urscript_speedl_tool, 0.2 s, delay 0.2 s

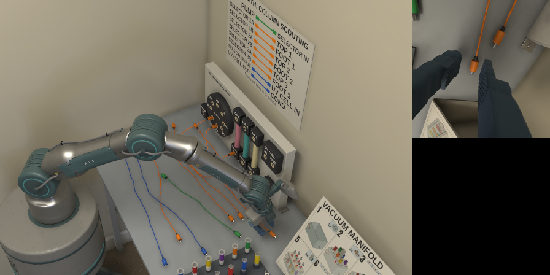R 221 1395 1042, 27 94 19, 76 -33 56, 30. Base. Camera 1451, 0 69 73, 100 0 0

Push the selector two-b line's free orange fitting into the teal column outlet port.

speedl(in_tool([0.002, 0.000, 0.004, 0.00, -0.01, 0.01]), a=5)
rq_move(171)
set_base([0.000, 0.000, 0.00])
